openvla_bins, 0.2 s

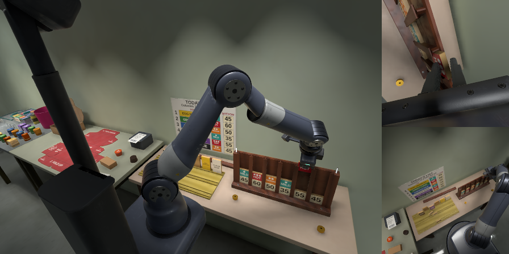R 465 145 805, 33 56 76, 37 -82 44, 21. Base. Camera 764, -11 -88 -46

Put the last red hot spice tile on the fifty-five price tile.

127 129 127 154 130 115 45 128 128 128
